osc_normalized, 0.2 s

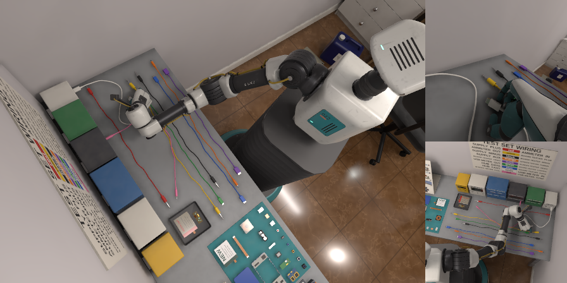R 323 -647 -3, 11 -41 -91, -96 -27 0, 19, tips 17 22 106, 17 69 107, 7 43 68, -10 41 59, -22 41 54. Base. Camera 638 -206 1118, -34 -5 -94, -61 77 18

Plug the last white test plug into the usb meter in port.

[-0.002, 0.003, 0.027, 0.000, 0.000, 0.000, 0.62, 0.001, 0.007, 0.001, 0.000, 0.000, 0.000, 0.000, 0.001, 0.019, 0.000, -0.005, 0.012, 0.001, -0.005, 0.008, 0.000, 0.000, 0.000]
